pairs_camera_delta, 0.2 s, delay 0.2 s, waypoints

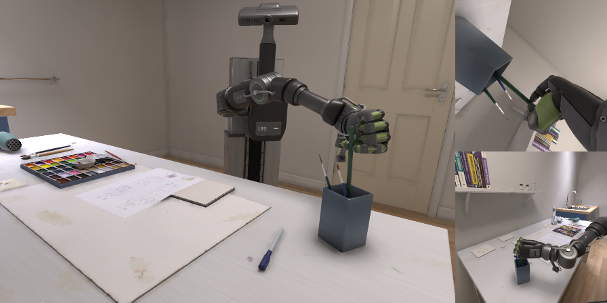R 226 -10 525, -81 18 -56, 59 16 -79, 0, tips 18 38 96, 22 57 96, 7 50 64, -12 46 59, -26 45 54. Camera 317, 2 -97 -25

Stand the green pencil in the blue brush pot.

position x=+1 y=+54 z=+15 rotation rx=+0.1 ry=+0.0 rz=+0.0 thumb thumb_x=+0 thumb_y=+2 thumb_z=-1 index index_x=+1 index_y=-2 index_z=-1 middle middle_x=+0 middle_y=-1 middle_z=+0 ring ring_x=+0 ring_y=+0 ring_z=+0 little little_x=+0 little_y=+0 little_z=+0
